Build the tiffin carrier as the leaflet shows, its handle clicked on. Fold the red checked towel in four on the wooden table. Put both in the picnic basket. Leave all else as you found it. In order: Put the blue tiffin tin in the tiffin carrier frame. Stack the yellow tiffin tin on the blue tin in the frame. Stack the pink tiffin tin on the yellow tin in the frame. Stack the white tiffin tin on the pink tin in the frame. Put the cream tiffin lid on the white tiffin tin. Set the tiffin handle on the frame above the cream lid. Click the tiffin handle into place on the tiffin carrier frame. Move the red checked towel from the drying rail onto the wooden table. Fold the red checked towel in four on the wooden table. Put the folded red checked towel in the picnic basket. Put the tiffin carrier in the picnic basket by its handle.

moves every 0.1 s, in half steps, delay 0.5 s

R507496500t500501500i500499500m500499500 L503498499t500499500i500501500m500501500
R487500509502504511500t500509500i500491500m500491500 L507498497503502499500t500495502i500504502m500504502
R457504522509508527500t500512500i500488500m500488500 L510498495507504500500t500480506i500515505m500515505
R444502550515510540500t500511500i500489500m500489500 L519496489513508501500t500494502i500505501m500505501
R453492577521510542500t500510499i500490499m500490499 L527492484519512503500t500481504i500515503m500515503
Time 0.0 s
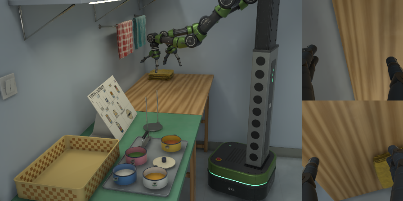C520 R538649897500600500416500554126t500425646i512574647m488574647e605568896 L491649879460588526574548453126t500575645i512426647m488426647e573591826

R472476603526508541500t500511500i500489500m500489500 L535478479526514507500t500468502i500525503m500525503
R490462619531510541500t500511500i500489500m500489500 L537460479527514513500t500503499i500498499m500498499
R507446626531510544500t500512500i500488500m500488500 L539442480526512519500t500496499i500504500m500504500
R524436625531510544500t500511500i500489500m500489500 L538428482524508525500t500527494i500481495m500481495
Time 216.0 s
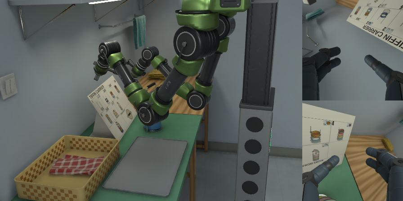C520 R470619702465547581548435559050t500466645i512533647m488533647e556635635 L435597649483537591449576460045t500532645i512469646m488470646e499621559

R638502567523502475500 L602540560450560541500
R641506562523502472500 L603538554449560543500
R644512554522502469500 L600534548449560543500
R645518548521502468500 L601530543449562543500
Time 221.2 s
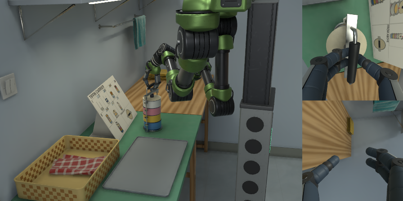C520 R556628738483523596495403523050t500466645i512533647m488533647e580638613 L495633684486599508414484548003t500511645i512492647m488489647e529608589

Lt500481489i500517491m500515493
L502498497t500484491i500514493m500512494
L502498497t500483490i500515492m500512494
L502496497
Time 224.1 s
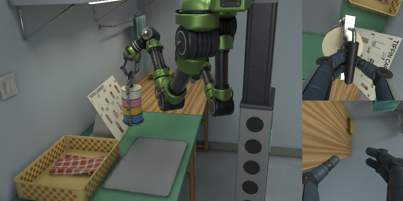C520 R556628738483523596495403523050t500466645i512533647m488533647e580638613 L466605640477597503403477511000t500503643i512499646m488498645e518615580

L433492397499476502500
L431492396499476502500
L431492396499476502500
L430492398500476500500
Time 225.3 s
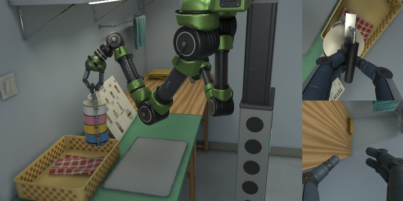C520 R556628738483523596495403523050t500466645i512533647m488533647e580638613 L428604586477597493408476469000t500503643i512499646m488498645e497621559

L427492403499478502500
L427492403499478502500
L428492404499478502500
L429490403499478502500
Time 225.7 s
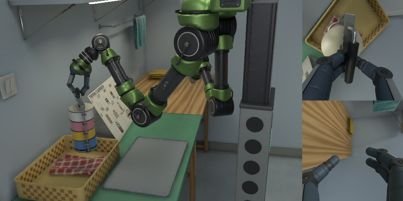C520 R556628738483523596495403522050t500466645i512533647m488533647e580638613 L415604570478597489413476458000t500503643i512499646m488498645e490619552

L431490404499480502500
L440490416501482503500
L453492437501486503500
L474492462
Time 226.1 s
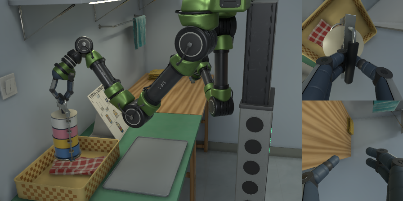C520 R556628738483523596495403522050t500466645i512533647m488533647e580638613 L403604555480597487418476448000t500503643i512499646m488498645e484617547

L491492485
hold
L505490503500500500500
hold
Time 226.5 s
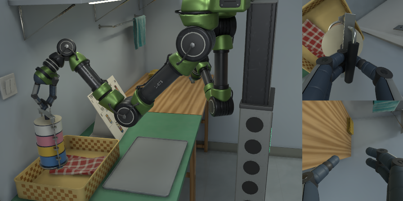C520 R556628738483523596495403522050t500466645i512533647m488533647e580638613 L390604538481597484426475438000t500503643i512499646m488498645e475612540

L504490500
hold
hold
hold
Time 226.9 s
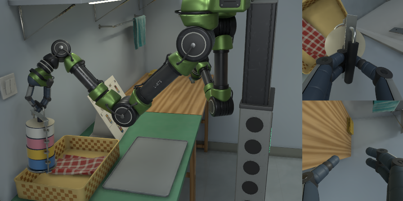C520 R556628738483523596495403522050t500466645i512533647m488533647e580638613 L388604536481597484426475437000t500502643i512499646m488498645e474611539

hold
hold
hold
hold
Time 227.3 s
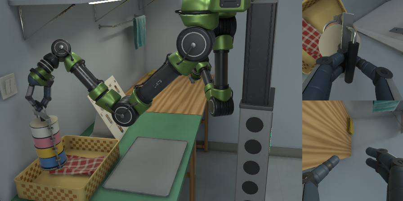C520 R556628738483523596495403522050t500466645i512533647m488533647e580638613 L388604536481597484426475437000t500503643i512499646m488498645e474611539

hold
hold
hold
hold
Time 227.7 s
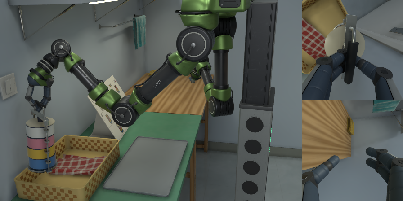C520 R556628738483523596495403522050t500466645i512533647m488533647e580638613 L388604536481597484426475437000t500502643i512499646m488498645e474611539

hold
hold
hold
hold
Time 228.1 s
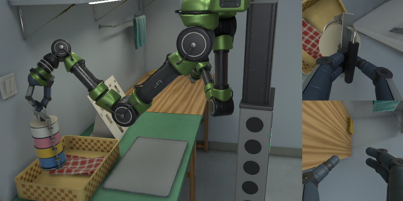C520 R556628738483523596495403522050t500466645i512533647m488533647e580638613 L388604536481597484426475437000t500502643i512499646m488498645e474611539

hold
hold
hold
hold
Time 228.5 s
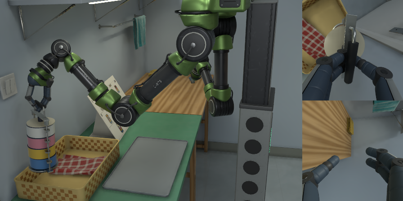C520 R556628738483523596495403522050t500466645i512533647m488533647e580638613 L388604536481597484426475437000t500502643i512499646m488498645e474611539

hold
hold
hold
hold
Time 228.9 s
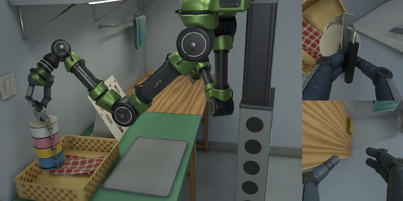C520 R556628738483523596495403522050t500466645i512533647m488533647e580638613 L388604536481597484426475437000t500502643i512499646m488498645e474611539

hold
hold
hold
hold
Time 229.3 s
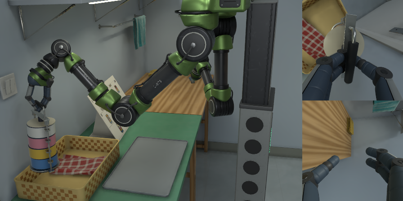C520 R556628738483523596495403522050t500466645i512533647m488533647e580638613 L388604536481597484426475437000t500502643i512499646m488498645e474611539

hold
hold
hold
hold
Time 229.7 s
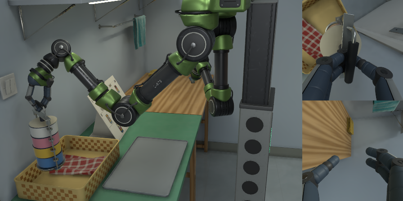C520 R556628738483523596495403522050t500466645i512533647m488533647e580638613 L388604536481597484426475437000t500502643i512499646m488498645e474611539

hold
hold
hold
hold
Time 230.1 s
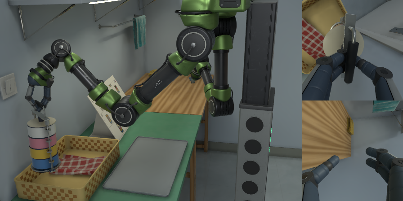C520 R556628738483523596495403522050t500466645i512533647m488533647e580638613 L388604536481597484426475437000t500502643i512499646m488498645e474611539

L504512500
L504532500
L504558500
L504572500
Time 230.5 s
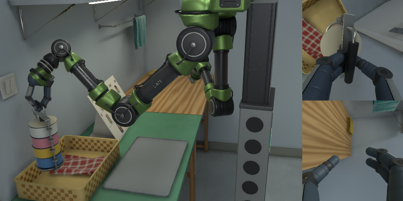C520 R556628738483523596495403522050t500466645i512533647m488533647e580638613 L388604536481597484426475437000t500502643i512499646m488498645e474611539

L504582500
L504582500
L504568500
L503548499
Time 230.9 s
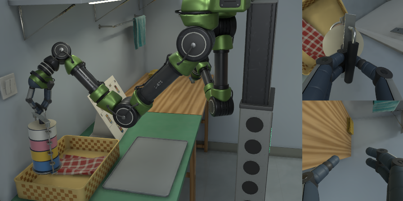C520 R556628738483523596495403522050t500466645i512533647m488533647e580638613 L388609536481597484426475437000t500502643i512499646m488498645e477614538

L503530499
L503520499
L504516500
L504518500t500489494i500508495m500509496
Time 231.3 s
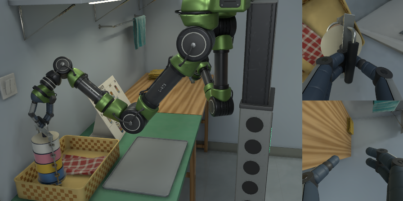C520 R556628738483523596495403522050t500466645i512533647m488533647e580638613 L388624536481597484426475437000t500502643i512499646m488498645e483619537

L504512500t500499500i500500499m500501500
Lt500508502i500493500m500493501
Lt500516502i500485501m500485501
Lt500524501i500477501m500478501
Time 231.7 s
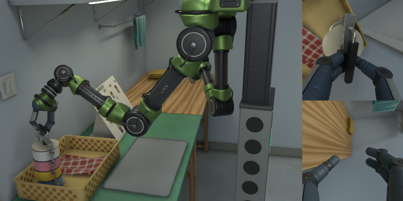C520 R556628738483523596495403522050t500466645i512533647m488533647e580638613 L388629536481597484426475437000t500502643i512499646m488498645e485620536

L503500499t500527500i500477501m500477501
Lt500516500
Lt500506500
R501498498
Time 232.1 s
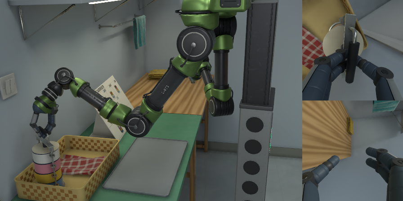C520 R556628738483523596495403522050t500466645i512533647m488533647e580638613 L388631536481597484427475437001t500511645i512493646m488492646e486621536

hold
Lt500499500
hold
hold
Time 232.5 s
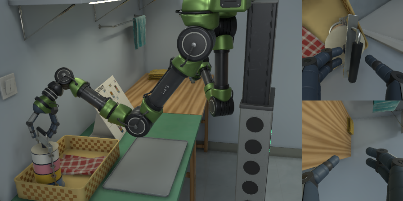C520 R556628738483523596495403522050t500466645i512533647m488533647e580638613 L388632537481597484426475437045t500533646i512471647m488470647e486621536

hold
hold
L502498501
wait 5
L503496499
L506480502
L510462506
L512442510
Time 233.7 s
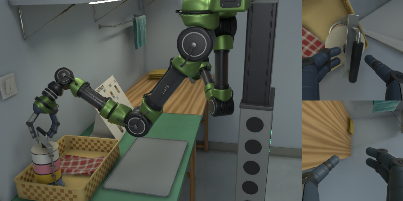C520 R556628738483523596495403522050t500466645i512533647m488533647e580638613 L388632537481597484426475437045t500532646i512470647m488469647e486621536

L519430512
L540432509
L564442503
L595456497
L620466491
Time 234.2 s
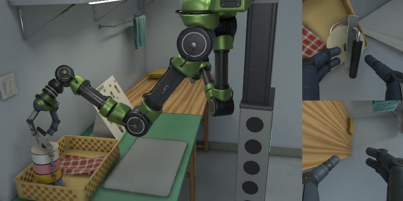C520 R556628738483523596495403522050t500466645i512533647m488533647e580638613 L389627538481597484426475437045t500532646i512470647m488469647e485620537

L635472486
L635476486
L613480487
L583486489
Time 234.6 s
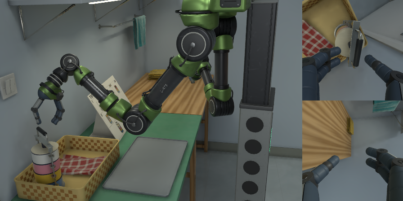C520 R556628738483523596495403522050t500466645i512533647m488533647e580638613 L398616539481597484426475437045t500532646i512470647m488469647e486621538

L548492492
hold
L507498500
hold
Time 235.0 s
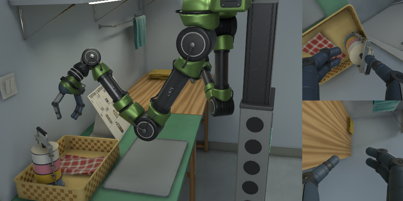C520 R556628738483523596495403522050t500466645i512533647m488533647e580638613 L418612537480597484427475437045t500532646i512470647m488469647e495626537

hold
hold
hold
hold
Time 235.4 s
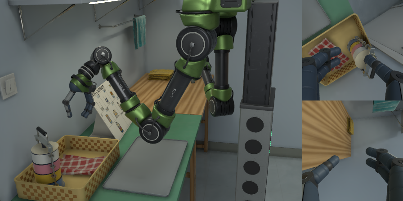C520 R556628738483523596495403522050t500466645i512533647m488533647e580638613 L426611536481597484426475437045t500532646i512470647m488469647e500629536

hold
hold
hold
hold
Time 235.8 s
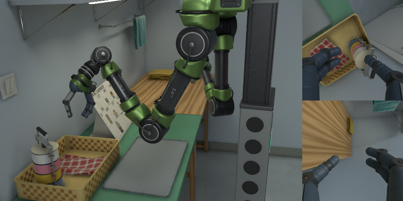C520 R556628738483523596495403522050t500466645i512533647m488533647e580638613 L426611536481597484426475437045t500532646i512470647m488469647e499629536

hold
hold
hold
hold
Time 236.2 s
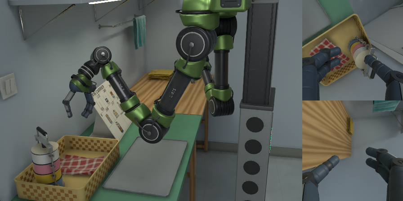C520 R556628738483523596495403522050t500466645i512533647m488533647e580638613 L426611536481597484426475437045t500532646i512470647m488469647e499629536

done
